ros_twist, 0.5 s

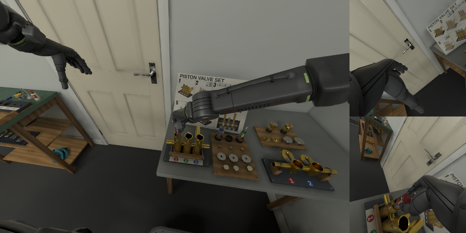R 471 53 177, -2 5 -100, 78 63 2, 12, tips 12 23 104, 12 57 105, 5 38 53, -9 36 47, -18 35 42. L 445 369 386, 0 0 -100, -100 0 0, 81, tips 13 10 103, 18 -89 104, 3 -90 105, -11 -90 102, -24 -88 86. Base. Camera 135 15 560, 72 11 -68, 15 -99 0

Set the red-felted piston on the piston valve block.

right_twist: {linear: {x: 0.000, y: 0.000, z: -0.002}, angular: {x: 0.00, y: 0.00, z: 0.00}}
right_gripper: {position: 0.019}
right_thumb: {thumb_x: -0.008, thumb_y: -0.072, thumb_z: 0.025}
right_index: {index_x: -0.011, index_y: 0.067, index_z: 0.025}
right_middle: {middle_x: 0.000, middle_y: 0.000, middle_z: 0.000}
right_ring: {ring_x: 0.000, ring_y: 0.000, ring_z: 0.000}
right_little: {little_x: 0.000, little_y: 0.000, little_z: 0.000}
left_twist: {linear: {x: 0.000, y: 0.000, z: 0.000}, angular: {x: 0.00, y: 0.00, z: 0.00}}
left_gripper: {position: 0.081}
left_thumb: {thumb_x: 0.000, thumb_y: 0.000, thumb_z: 0.000}
left_index: {index_x: 0.000, index_y: 0.000, index_z: 0.000}
left_middle: {middle_x: 0.000, middle_y: 0.000, middle_z: 0.000}
left_ring: {ring_x: 0.000, ring_y: 0.000, ring_z: 0.000}
left_little: {little_x: 0.000, little_y: 0.000, little_z: 0.000}
cmd_vel: {linear: {x: 0.000, y: 0.000}, angular: {z: 0.000}}
